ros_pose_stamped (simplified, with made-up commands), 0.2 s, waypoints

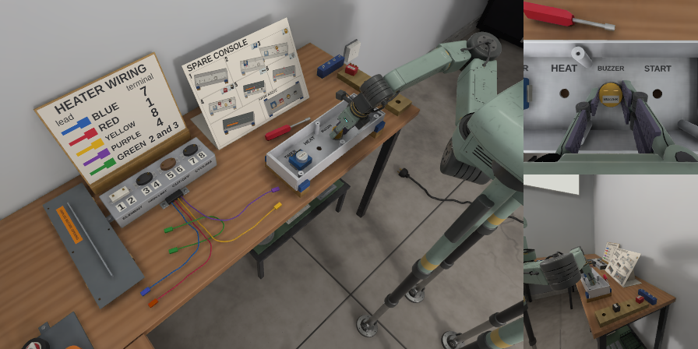R 583 117 63, 36 7 -93, 18 -98 -1, 35. Base. Camera -10 743 960, 51 -28 -81, -51 -86 -2
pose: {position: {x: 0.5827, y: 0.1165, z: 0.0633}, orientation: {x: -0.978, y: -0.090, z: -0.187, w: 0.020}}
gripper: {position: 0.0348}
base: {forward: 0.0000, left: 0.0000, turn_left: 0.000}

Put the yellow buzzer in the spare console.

pose: {position: {x: 0.5827, y: 0.1165, z: 0.0493}, orientation: {x: -0.981, y: -0.091, z: -0.172, w: 0.018}}
gripper: {position: 0.0244}
base: {forward: 0.0000, left: 0.0001, turn_left: 0.000}
